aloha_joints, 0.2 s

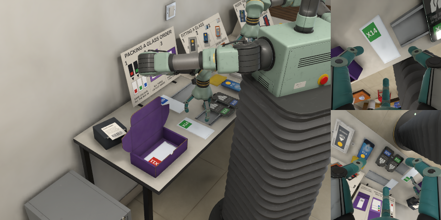R joints 97 23 -92 115 -118 107 112, 417 -58 310, 0 0 -100, -57 82 0, 99, tips 0 -58 146, 50 29 146, -50 29 147. L joints 73 57 -111 137 -149 89 0, 298 244 110, 0 1 -100, 49 -87 -1, 112, tips 0 64 147, 55 -32 147, -55 -32 147. Torso joints 490. Base. Camera -916 899 1134, 75 -29 -60, -37 -93 0
[1.275, 0.991, -1.936, 2.390, -2.605, 1.547, 0.001, 0.79, 0.000, 0.064, 0.147, 0.055, -0.032, 0.147, -0.055, -0.032, 0.147, 1.692, 0.405, -1.607, 2.001, -2.062, 1.863, 1.961, 0.70, 0.000, -0.058, 0.146, 0.050, 0.029, 0.146, -0.050, 0.029, 0.147, 0.490, 0.000, 0.000, 0.000]

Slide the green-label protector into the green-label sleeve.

[1.274, 0.995, -1.937, 2.394, -2.608, 1.546, 0.002, 0.79, 0.000, 0.064, 0.147, 0.055, -0.032, 0.147, -0.055, -0.032, 0.147, 1.694, 0.401, -1.606, 2.005, -2.063, 1.865, 1.965, 0.70, 0.000, -0.058, 0.146, 0.050, 0.029, 0.146, -0.051, 0.029, 0.147, 0.490, 0.000, 0.000, 0.000]
